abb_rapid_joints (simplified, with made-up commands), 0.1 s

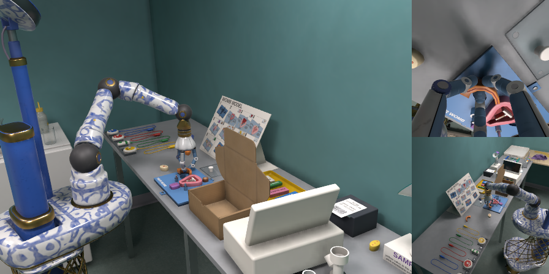R joints -43 51 -69 106 50 65 42, 492 -50 927, -6 -3 -100, 4 -100 3, 13, tips 0 -14 146, 10 6 146, -15 8 147. Torso joints 540. Base. Camera -518 -1344 1657, 62 71 -34, 74 -67 -5
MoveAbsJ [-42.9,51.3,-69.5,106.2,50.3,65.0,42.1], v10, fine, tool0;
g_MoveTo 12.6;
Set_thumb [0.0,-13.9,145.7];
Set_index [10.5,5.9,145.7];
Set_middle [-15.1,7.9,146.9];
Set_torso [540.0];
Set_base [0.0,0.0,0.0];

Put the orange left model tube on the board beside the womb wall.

MoveAbsJ [-42.6,51.8,-68.8,106.3,50.9,64.3,41.9], v40, fine, tool0;
g_MoveTo 0.0;
Set_thumb [-1.0,-10.6,144.5];
Set_index [7.6,7.7,145.0];
Set_middle [-5.0,-0.2,140.9];
Set_base [0.0,-0.1,0.0];
